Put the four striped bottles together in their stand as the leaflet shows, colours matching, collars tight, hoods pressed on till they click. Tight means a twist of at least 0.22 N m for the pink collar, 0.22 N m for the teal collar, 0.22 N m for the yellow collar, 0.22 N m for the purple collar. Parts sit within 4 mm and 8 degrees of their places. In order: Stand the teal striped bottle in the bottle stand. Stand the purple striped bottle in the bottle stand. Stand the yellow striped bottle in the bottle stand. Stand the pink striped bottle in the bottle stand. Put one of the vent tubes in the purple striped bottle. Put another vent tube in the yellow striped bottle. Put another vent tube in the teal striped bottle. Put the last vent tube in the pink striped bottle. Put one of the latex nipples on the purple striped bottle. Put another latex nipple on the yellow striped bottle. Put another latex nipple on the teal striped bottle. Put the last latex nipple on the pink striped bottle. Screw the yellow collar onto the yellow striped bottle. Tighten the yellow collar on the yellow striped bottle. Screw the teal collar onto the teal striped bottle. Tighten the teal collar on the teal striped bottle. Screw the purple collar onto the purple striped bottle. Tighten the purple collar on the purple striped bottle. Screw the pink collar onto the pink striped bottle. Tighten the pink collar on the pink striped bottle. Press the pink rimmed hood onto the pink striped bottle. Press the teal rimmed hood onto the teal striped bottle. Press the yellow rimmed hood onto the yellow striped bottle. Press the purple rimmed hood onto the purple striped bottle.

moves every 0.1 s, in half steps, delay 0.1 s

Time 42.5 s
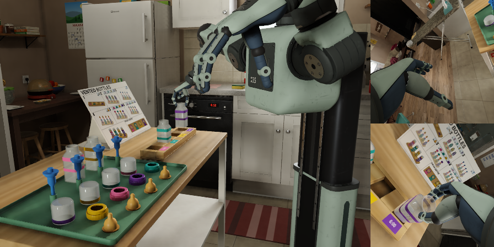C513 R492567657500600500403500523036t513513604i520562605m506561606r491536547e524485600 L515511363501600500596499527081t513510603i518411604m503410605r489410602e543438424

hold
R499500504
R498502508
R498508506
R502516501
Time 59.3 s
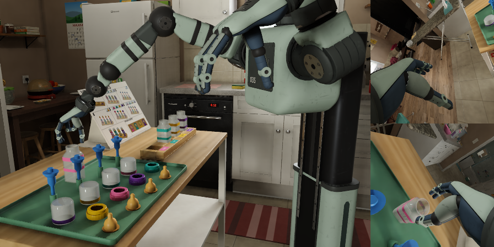C513 R403572513500600500401500512059t513503605i520575605m506575605r492533555e483478515 L515511363501600500596499527081t513510603i518411604m503410605r489410602e544438425

hold
R503500503
R503500505
hold
hold
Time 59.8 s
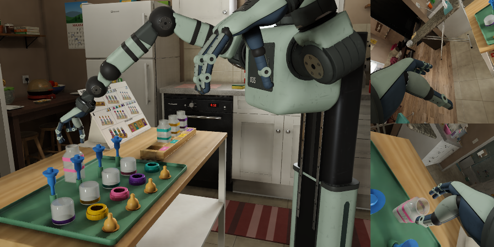C513 R403572513500600500401500512059t513503605i520575605m506575605r492533555e483478516 L515512363501600500596499527081t513510603i518411604m503410605r489410602e544438424

hold
R502514501t500502500i500497500m500497500
R504528501t500504500i500495500m500495500
R504530501i500495500m500495500
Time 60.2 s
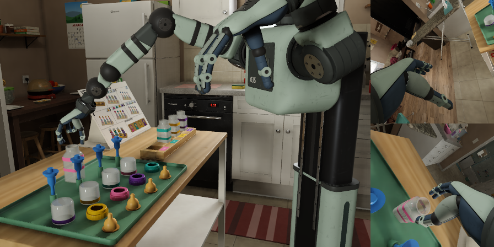C513 R403576513500600500401500512053t513506605i520571605m506571606r492533555e482481516 L515512362501600500596499527081t513510603i518411604m503410605r489410602e544438424

R501522502t500504500i500495500m500495500
R501512502t500503500i500495500m500495500
Rt499504500i500495500m500495500
Ri500495500m500494500
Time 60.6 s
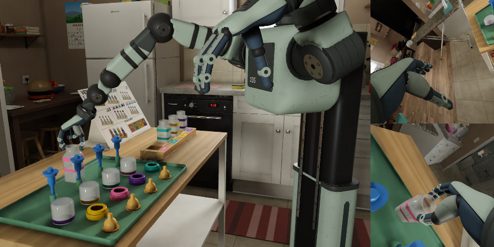C513 R403579513500600500401500512043t513510605i520565605m505565606r492533555e482483516 L515512363501600500596499527081t513510603i518411604m503410605r489410602e544438424

Rt500504500i500495500m500494500
Rt500504500i500495500m500494500
Rt500500499i500499500m500499500
Rt501508499i499497499m500497498
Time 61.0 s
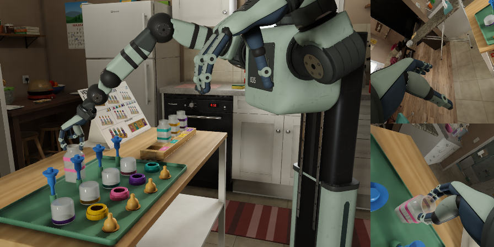C513 R403579513500600500401500512039t512510605i520562606m506561606r492533555e482483516 L515512363501600500596499527081t513510603i518411604m503410605r489410602e544438424

Rt501516498i499494499m500494498r500500498
Rt501522496i499491498m499491497
R502494501t501520496r500500497
R502474501t501521496i499488498m500489497
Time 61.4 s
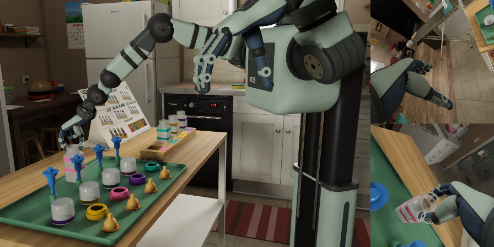C513 R403579513500600500401500512036t512513604i520562605m505561605r492533553e482483516 L515512363501600500596499527081t513510603i518411604m503410605r489410602e544438424

R502448501r500500498
R504422501r500500498
R507404504
R516396515r500500498
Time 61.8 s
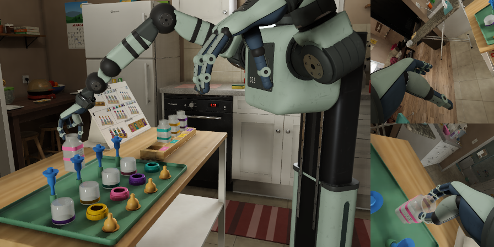C513 R404561514499600500401499512036t512513604i521561606m506561605r492534550e486472516 L515512363501600500596499527081t513510603i518411604m503410605r489410602e544438425

R527396529
R541406544t502521496r500501498
R554422556
R565440568
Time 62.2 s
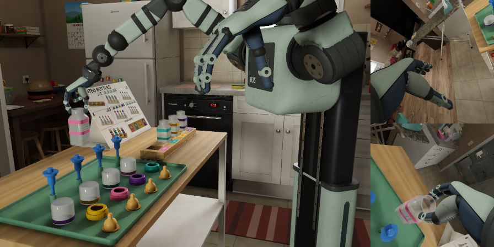C513 R413543524499600500401499512036t512513604i521561606m506561605r492534548e495455521 L515512363501600500596499527081t513510603i518411604m503410605r489410602e544438424

R571456574
R576470580r500501499
R578484580
R577500582
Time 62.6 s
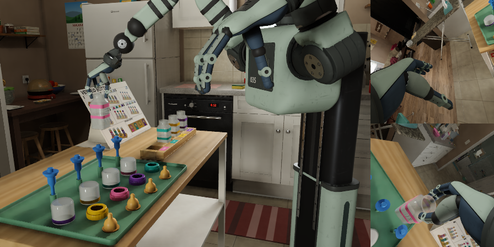C513 R429537541499600500401499512036t512513604i521561606m506561605r492535547e506444530 L515511363501600500596499527081t513510603i518411604m503410605r489410602e544438424

R576514580499502498500
R575530577
R571542576
R568552571
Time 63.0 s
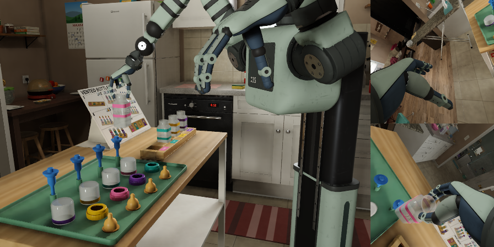C513 R442543555500600500401500513036t512513604i521561606m506561605r492535547e510442542 L515511363501600500596499527081t513510603i518411604m503410605r489410602e544438424

R567560569
R565564568
R562566565
R558560557
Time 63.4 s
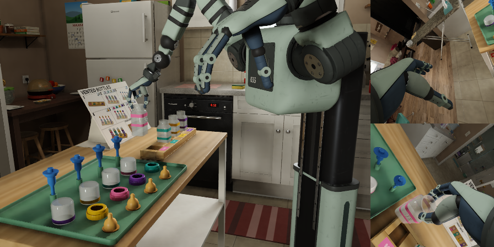C513 R455557570500600500401500513036t512513604i521561606m506561605r492535547e509447557 L515511363501600500596499527081t513510603i518411604m503410605r489410602e544438424

R551552551
R542540540
R532530531
R518516516
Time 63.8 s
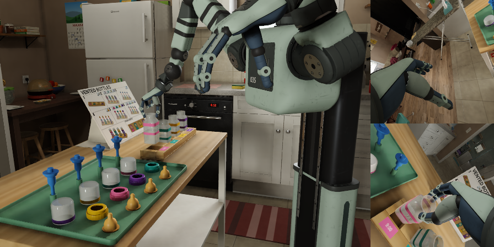C513 R464567580501600500401501513036t512513604i521561606m506561605r492535547e509453569 L515511363501600500596499527081t513510603i518411604m503410605r489410602e544438424

R507504504
Rt503521496r500501499
hold
hold
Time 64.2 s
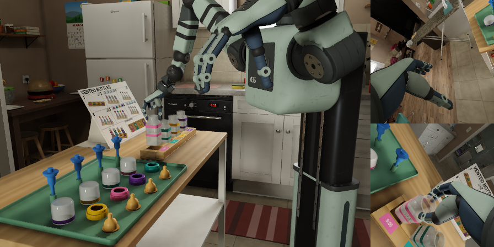C513 R464567580500600500401500513036t513513605i521561606m506560605r491536547e509454569 L515511363501600500596499527081t513510603i518411604m503410605r489410602e543438424

hold
R502498499
R503498497
hold
hold
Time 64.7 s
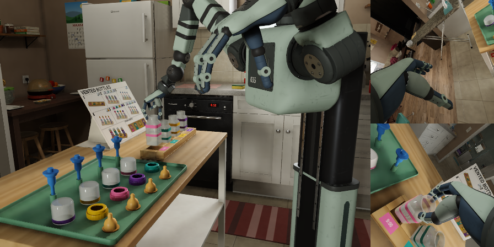C513 R464567580500600500401500513036t513513605i521561606m506560605r491536546e509454569 L515511363501600500596499527081t513510603i518411604m503410605r489410602e543438424

hold
R502506501498498501500
R501514502494496500500
R503522503
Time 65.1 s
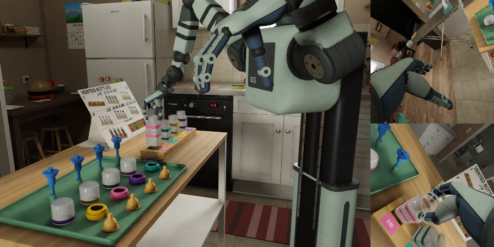C513 R464568580500600498401501511036t513513605i521561606m506560605r491536546e509455571 L515511363501600500596499527081t513510603i518411604m503410605r489410602e543438424

R503526503
R502528501
R502528499
R502526499
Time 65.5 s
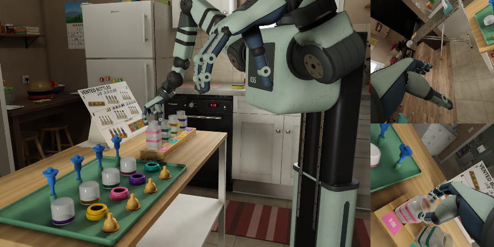C513 R464576580501600497401501511036t513513605i521561606m506560605r491536546e506460575 L515511363501600500596499527081t513510603i518411604m503410605r489410602e543438424

R502520499
R502510499
R502502499
hold
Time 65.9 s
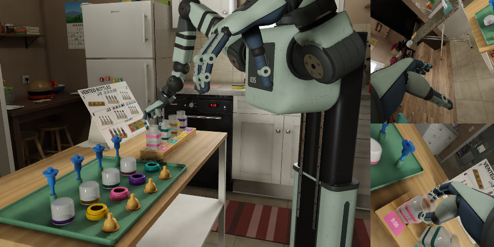C513 R464578580501600497401501511036t513513605i521561606m506560605r491536546e505463576 L515511363501600500596499527081t513510603i518411604m503410605r489410602e543438424

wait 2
Rt500521496i498488497
Rt500511499i499494499m500495499
Rt501500500i501500500m500499500
Rt501500500i500501500m500501500
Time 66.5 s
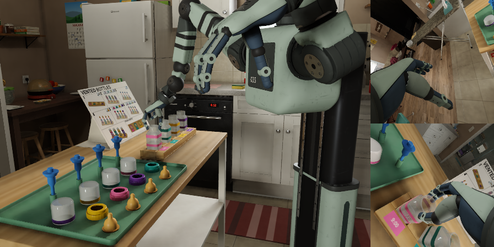C513 R464578580500600497401501511037t513512605i521561606m506560605r491536546e505463576 L515511363501600500596499527081t513510603i518411604m503410605r489410602e543438424

Rt501500500i500501500
Rt500500499i500501500m500501500
Rt500499500i500501500m500501500
Rt500496500i500505500m500506500
Rt499493500i499509500m500510500r500499504
R502486501i499509500m500510500
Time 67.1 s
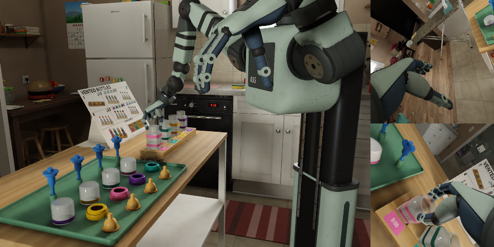C513 R464578580501600497401501511045t514508605i521566606m506565606r491536547e505463576 L515511363501600500596499527081t513510603i518411604m503410605r489410602e543438424

R502466501t499498500r500499504
R499442496t500501500r500499505
R497424491t500502500
R481434473r500499504
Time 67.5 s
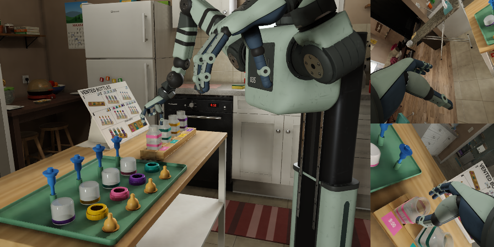C513 R464569580500600497401501511056t513504604i520573606m506573606r492535553e509454570 L515511363501600500596499527081t513510603i518411604m503410605r489410602e544438424

R456466447
R438496431502500499500
R431514426
R431522424502498501500
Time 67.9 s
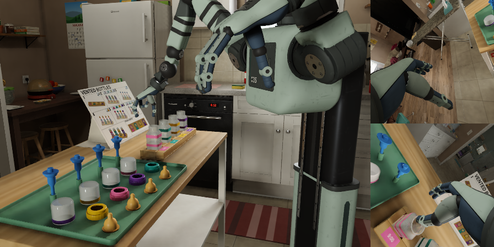C513 R454564568501600498401501511055t513505604i520573606m506573606r492534555e502452558 L515511363501600500596499527081t513510603i518411604m503410605r489410602e543438424

R435524426
R441524432501500502500
R449522440
R456520451502500501500
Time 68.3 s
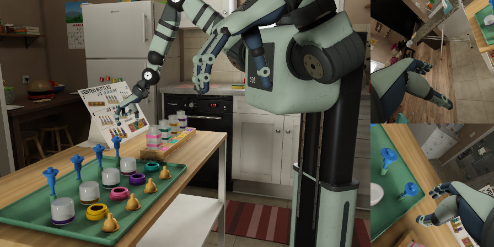C513 R440569553500600499401501511055t513505604i520573606m506573606r492534556e493458546 L515511363501600500596499527081t513510603i518411604m503410605r489410602e544438425

R466518460
R479512475
R491504489
R501500498
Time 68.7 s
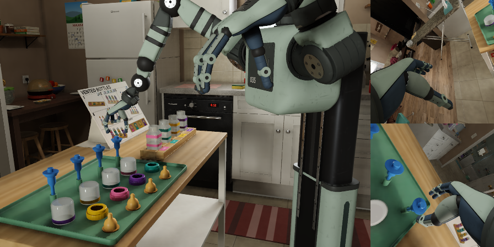C513 R433573546501600499401501511055t513505604i520573606m506573606r492534556e490462541 L515512363501600500596499527081t513510603i518411604m503410605r489410602e544438424

hold
hold
hold
hold
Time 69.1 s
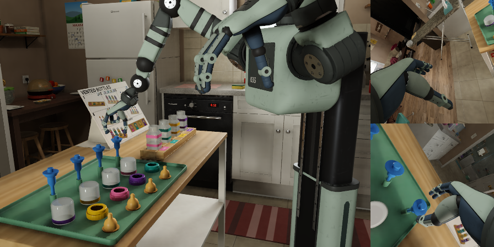C513 R433573546500600499401500510055t513505604i520573606m506573606r492534556e490462541 L515511363501600500596499527081t513510603i518411604m503410605r489410602e544438424

R501500502502500501500
hold
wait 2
R504500501t500504500i500498500m500496500
R504502501t500506500i500496500m500495500
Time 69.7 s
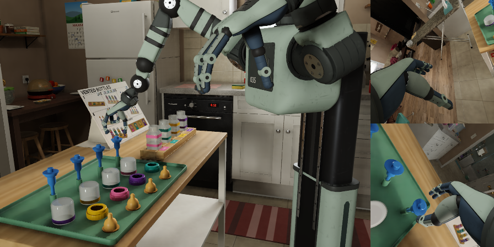C513 R433573546500600500401500510054t513506604i520573606m506573606r492534556e489462541 L515511363501600500596499527081t513510603i518411604m503410605r489410602e544438424

R504504501m500495500
R502504499t500505500i500496500m500495500
R502504499t500504500i500496500m500494500
R502504501t500504500i500495500m500494500
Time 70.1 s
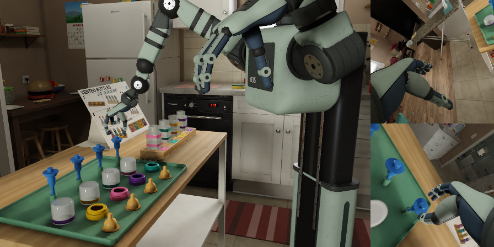C513 R434574546500600500401500510042t513512604i520568606m506566606r492534556e489463541 L515511363501600500596499527081t513510603i518411604m503410605r489410602e544438424

R502504501t500504500i500495500m500494500
R502504501t500504500i500495500m500494500
R502504501t500504500i500494500m500494500
R502506501t500504500i500494500m500494500
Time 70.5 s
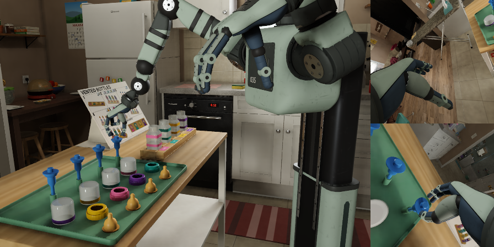C513 R434576546500600500401500510030t513517604i520561606m506558606r492534556e488464541 L515511363501600500596499527081t513510603i518411604m503410605r489410602e544438424

R502510501t500504500i500494500m500494500
R502512501t499504500i500494500m500494500
R502508501t499504500i500494500m500494500
Rt500504500i500493499m500494499
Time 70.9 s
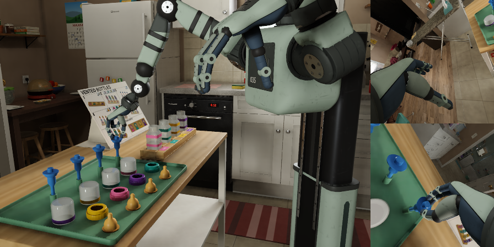C513 R433578546500600500401500510017t512522604i520553606m506550606r492534556e487466541 L515511363501600500596499527081t513510603i518411604m503410605r489410602e544438424

Rt500505500i500493499m500494499
Rt500505500i500494500m500494500
Rt500499500i500496500m499500500
Rt500505499i499500500m499498499
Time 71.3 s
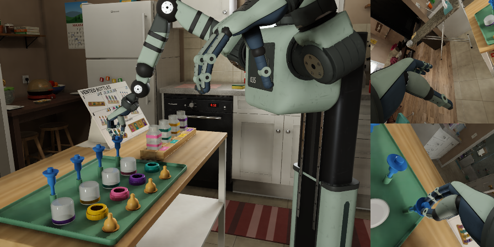C513 R434578546500600500401500511013t512522605i520548606m505547606r492534556e487466541 L515511363501600500596499527081t513510603i518411604m503410605r489410602e544438424

Rt501511497i499498498m499497497r500500498
R502496501t501514496i499497498m500495497
R502476501t501510497m500496498r500500497
R502450501i499494498m500495498
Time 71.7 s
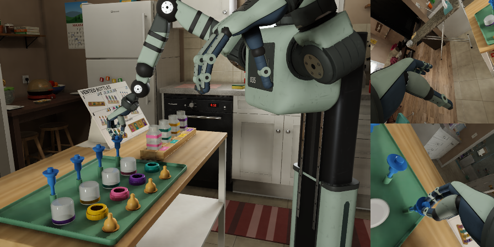C513 R433576546500600500401500511010t513525604i520549605m505547605r492534553e488464541 L515512363501600500596499527081t513510603i518411604m503410605r489410602e544438424

R502422499r500500498
R506406502t501509498r500500498
R514402521500502500500
R527412542498504499500t501511497r500500498
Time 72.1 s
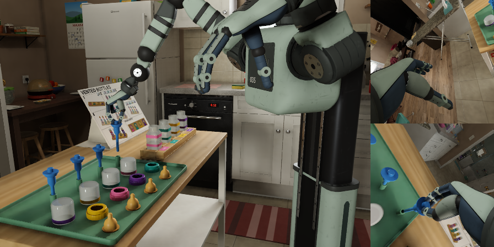C513 R435558548500600501401500511010t513525604i520549605m505546605r492534551e498451542 L515512363501600500596499527081t513510603i518411604m503410605r489410602e544438424

R538436566498506499500r500500498
R547460586500510500500r500501498
R552474596500512500500m500495498r500501498
R554480596500512500500e540486541
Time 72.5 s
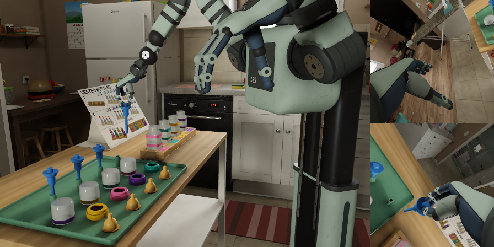C513 R443548565500600500402500518010t513525604i520549605m505546605r492535549e510444551 L515511363501600500596499527081t513510603i518411604m503410605r489410602e544438424

R555480594500512500500t501512497i498494498r500501499e526490518
R555480594500512500500m499494498r500501499e509494497
R553478594500514500500e497498491
R555482594500514500500i499493498m499494497r500501499e487506494
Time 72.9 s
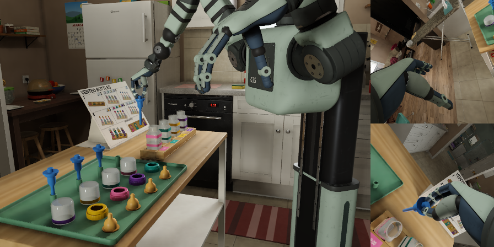C513 R454544585500600500404500527010t513525604i519549605m505546606r492536547e513442553 L515511363501600500596499527081t513510603i518411604m503410605r489410602e544438424

R554484596502514501500e482512505
R556488597501514498500t500513496i499492497e496512526
R556490599500514500500e500514540
R556494597500514500500e499518544
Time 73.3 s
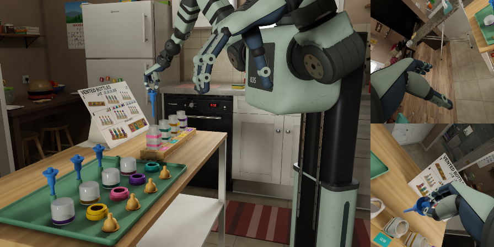C513 R467541609500600500408500538009t512525604i520548605m505545605r492537547e512445557 L515511363501600500596499526081t513510603i518411604m503410605r489410602e544438424

R556498597502514501500e506520550
R557500595500514500500e504524554
R557502595500514500500e502530555
R557504595501514498500e508534557
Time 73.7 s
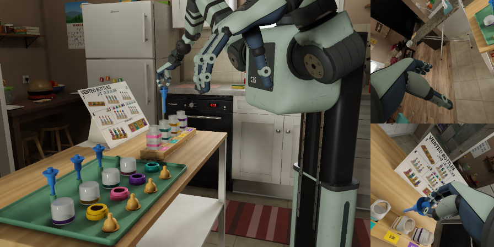C513 R478542629500600500412500547009t512525604i520548605m505546605r492537547e513450569 L515511363501600500596499527081t513510603i518411604m503410605r489410602e543438424

R555506594500514500500e508540557
R553504592502512501500e512542558
R549504584502510501500e509544553
R544504574500508500500e514540548
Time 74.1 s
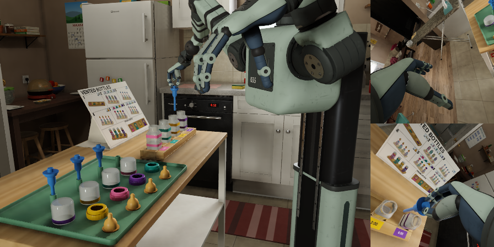C513 R488543649500600500416500555009t512525604i520548605m505546605r492537547e515459581 L515511363501600500596499527081t513510603i518411604m503410605r489410602e544438424

R537502557500506500500e517532541
R527502542502506501500e512526529
R516500524e504518516
hold
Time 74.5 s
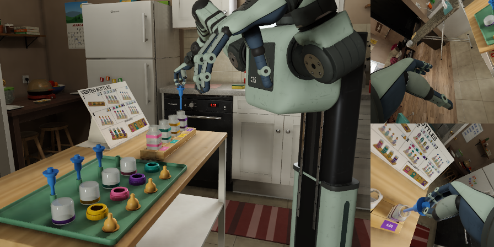C513 R493544657500600500418500557009t512525604i520548605m505546605r492537547e518464587 L515511363501600500596499527081t513510603i518411604m503410605r489410602e543438424

R502496499
hold
hold
hold
hold
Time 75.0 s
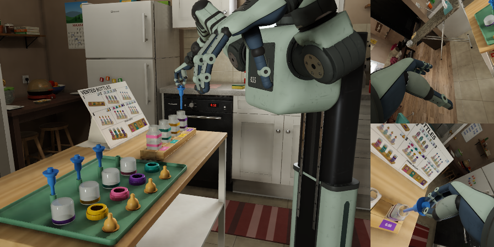C513 R493544657500600500418500557009t512525604i520548605m505546605r492537547e518464587 L515511363501600500596499527081t513510603i518411604m503410605r489410602e543438424

R505496497
hold
hold
hold
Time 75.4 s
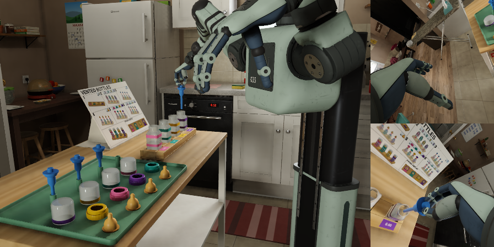C513 R493543657500600500418500557009t512525604i520548605m505546605r492537547e518464587 L515511363501600500596499527081t513510603i518411604m503410605r489410602e543438424

R498512501
R494530505
R499556504
R502574501
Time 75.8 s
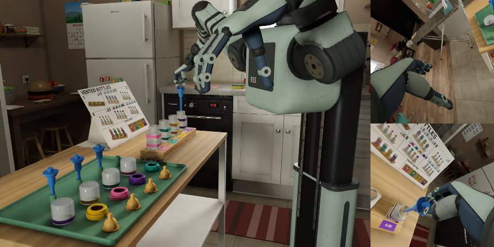C513 R492550658500600500418500557009t512525604i520548605m505546605r492537547e517468589 L515511363501600500596499527081t513510603i518411604m503410605r489410602e543438424

R502582499
R502580499t502513496
R502570499
R502554499
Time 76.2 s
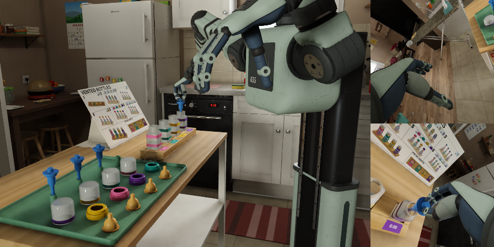C513 R492565658500600500418500558009t512525604i520548605m505546605r492537547e517477594 L515511363501600500596499527081t513510603i518411604m503410605r489410602e543438424

R502536499
R503522497
hold
R502500499
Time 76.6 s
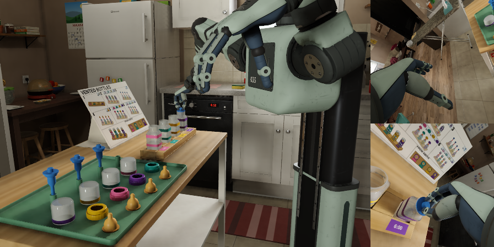C513 R492573658500600500418500558009t512525604i520548605m505546605r492537547e518480596 L515511363501600500596499527081t513510603i518411604m503410605r489410602e543438424

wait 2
Rt501506499i499496499m500497499
Rt500501500i500499500m500499500
Rt500499500i500501500m500501500
hold
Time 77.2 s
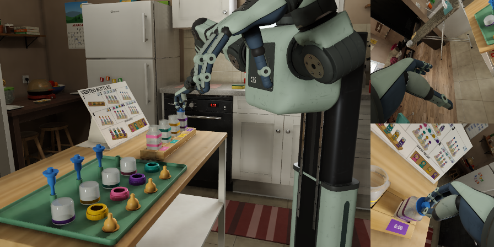C513 R492573658500600500418500558012t512523605i520550605m505547606r492537547e518480596 L515511363501600500596499527081t513510603i518411604m503410605r489410602e543438424

Rt500500499i500501500m500501500
Rt500499500i500501500m500502500
Rt500495500i500505500m500506500
R502494499t500492500i500509500m500513500r500499504
R501476496t500492500i500511500m500513500
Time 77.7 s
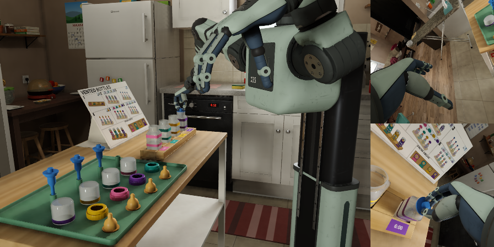C513 R492573658500600500418500558022t512519605i520554605m505553605r492536547e518480596 L515511363501600500596499527081t513510603i518411604m503410605r489410602e543438424

R497456489t500496500r500499504
R483458459500496500500t501500500r500499504
R467474429500494500500r500499504
R457490409500492500500r500499504
